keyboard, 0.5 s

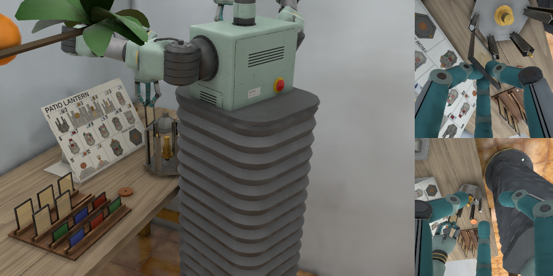R 73 346 1683, 0 100 0, 40 0 -92, 44, tips 0 -30 147, 26 15 147, -26 15 146. L -211 599 1562, 2 100 0, 89 -1 -45, 1, tips 0 11 146, 4 -6 143, -6 -5 147. Base. Camera 854, 1 43 90, 100 -1 0

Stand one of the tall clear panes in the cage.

L> a1 f10 s3 z12
